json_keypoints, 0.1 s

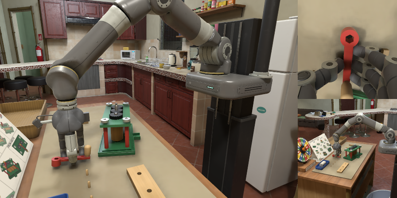R 711 10 48, 0 0 -100, -10 -99 0, 11, tips 0 -17 175, 30 17 178, 0 17 178, -30 17 178. Base. Camera 754 645 412, -46 -85 -26, -88 47 0
{"arm": {"points": [711.2, 9.5, 167.7, 713.0, 25.2, 47.7, 709.8, -5.4, 47.6], "thumb": [0.0, -17.4, 175.3], "index": [30.3, 16.9, 177.8], "middle": [0.0, 16.7, 178.1], "ring": [-30.3, 16.7, 177.9]}, "base": [0.0, 0.0, 0.000]}

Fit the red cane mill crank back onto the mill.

{"arm": {"points": [712.3, 9.9, 209.5, 712.6, 19.9, 89.5, 710.2, 0.0, 89.5], "thumb": [0.0, -4.2, 169.8], "index": [30.3, 10.6, 175.1], "middle": [0.0, 9.3, 175.4], "ring": [-30.3, 9.1, 175.1]}, "base": [-0.1, 0.0, 0.000]}
